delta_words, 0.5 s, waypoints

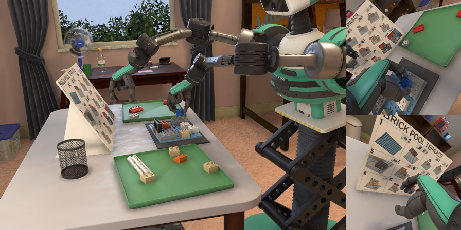R -195 299 1152, 0 100 1, -96 0 29, 44, tips 15 18 124, 24 76 125, 6 76 125, -10 40 66, -21 39 59. L 13 385 1273, 0 100 0, 97 0 -24, 24, tips 15 -27 124, 25 -65 125, 6 -66 125, -10 -43 56, -22 -42 51. Base. Camera 459, -1 30 95, 100 4 0

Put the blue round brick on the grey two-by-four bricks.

R near 2 tipaway 0 close 1t500500500i500500500m500499500r500500499l500500500 L left 1 down 8 away 4 ccw 1 close 15t503477492i497514496m500509497r500500500l500500500 B500500500
